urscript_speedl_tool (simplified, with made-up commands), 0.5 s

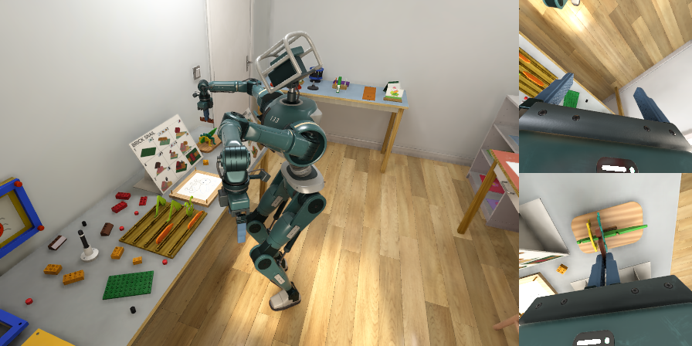R -313 740 1755, 3 100 5, 39 -6 92, 5. L -48 569 612, 0 100 0, 27 0 -96, 110. Base. Camera 932, 2 55 84, 100 -3 0

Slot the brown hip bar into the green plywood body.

right: speedl(in_tool([0.000, 0.000, 0.000, 0.00, 0.00, 0.00]), a=5)
right: rq_move(255)
left: speedl(in_tool([0.000, 0.000, 0.000, 0.00, 0.00, 0.00]), a=5)
left: rq_move(0)
set_base([-0.027, -0.039, 0.002])
